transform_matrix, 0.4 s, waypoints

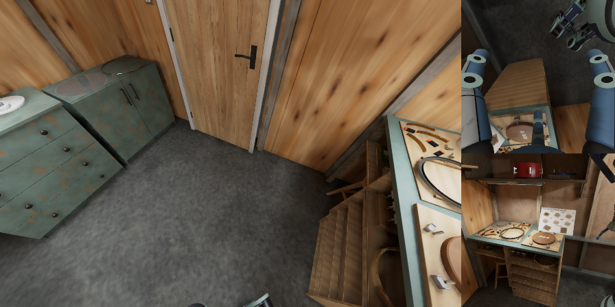R 200 -211 217, 0 0 -100, 0 100 0, 142, tips 0 -82 147, 71 41 147, -71 41 147. Base. Head 70 52. Camera 2 281 623, 21 58 -79, 94 -34 0
matrix: -1.000 0.000 0.001 0.200 0.000 1.000 0.001 -0.211 -0.001 0.001 -1.000 0.217; gripper: 0.142; thumb: 0.000 -0.082 0.147; index: 0.071 0.041 0.147; middle: -0.071 0.041 0.147
base: 0.000 0.000 0.000
head: 1.222 0.909

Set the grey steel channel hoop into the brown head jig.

matrix: -1.000 0.000 0.000 0.199 0.000 1.000 0.000 -0.211 0.000 0.000 -1.000 0.217
base: -0.015 0.053 -0.089
